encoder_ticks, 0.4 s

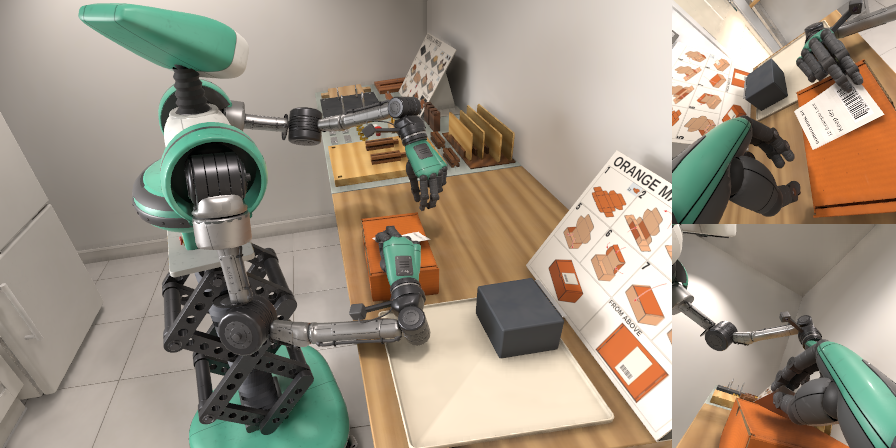R joints -5 16 33 98 127 -100 -66, 335 -271 985, 14 93 -34, 26 30 92, 0, tips 15 45 123, 23 56 125, 6 57 125, -10 43 56, -22 42 51. L joints 75 -5 -60 66 75 -76 -29, 475 -194 1014, 0 1 -100, 0 100 1, 23, tips 15 -28 124, 24 -66 126, 6 -66 126, -10 -40 66, -22 -39 60. Torso joints 287. Base. Camera 35 -992 1549, 23 81 -54, 93 -34 -12
1996,2232,2427,3165,3495,910,1301,0,15,45,123,23,56,125,6,57,125,-10,43,56,-22,42,51,2902,1992,1360,2796,2907,1182,1713,23,15,-28,124,24,-66,126,6,-66,126,-10,-40,66,-22,-39,60,287,0,0,2048

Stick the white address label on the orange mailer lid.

1962,2199,2450,3209,3480,947,1293,0,16,53,120,22,50,123,6,52,123,-10,43,56,-21,41,51,2971,1956,1230,2796,2978,1269,1797,23,15,-28,124,24,-66,125,6,-66,126,-10,-40,66,-21,-39,60,287,0,0,2048
